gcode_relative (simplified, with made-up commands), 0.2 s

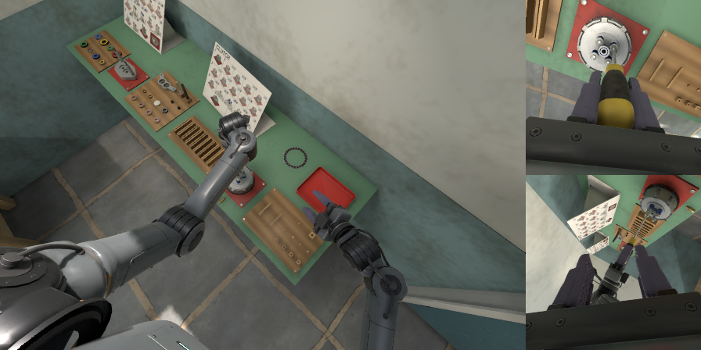R 467 6 1133, 45 72 -54, -79 4 -61, 52. L 521 320 1034, 1 0 -100, -2 -100 0, 31. Base. Head 31 67. Camera 210 30 1838, 34 20 -92, 52 -86 0

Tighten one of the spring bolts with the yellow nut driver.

T2 G91 G1 X0.2 Y1.7 Z0.0 A0.1 B0.2 C-24.8 S0.0
